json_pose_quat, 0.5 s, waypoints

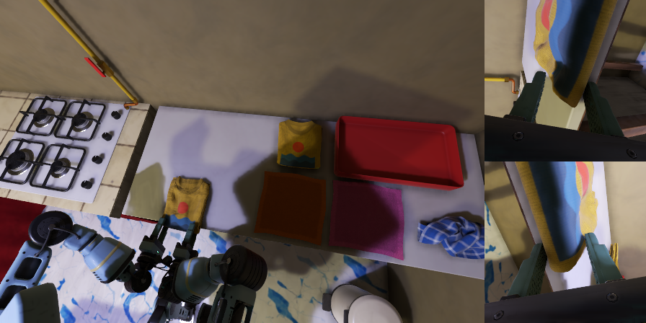R 465 -63 24, 93 1 -36, 36 0 93, 45. L 468 61 23, 93 0 -36, -36 0 -93, 45. Base. Camera 457 -354 898, 33 16 -93, 16 -98 -11
{"right": {"position": [0.465, -0.063, 0.024], "rotation": [0.395, 0.582, 0.584, 0.405], "gripper": 0.045}, "left": {"position": [0.468, 0.061, 0.023], "rotation": [0.401, -0.582, 0.583, -0.401], "gripper": 0.045}, "base": [0.000, 0.000, 0.000]}

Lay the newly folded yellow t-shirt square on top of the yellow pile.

{"right": {"gripper": 0.030}, "left": {"rotation": [0.399, -0.583, 0.584, -0.401], "gripper": 0.030}}
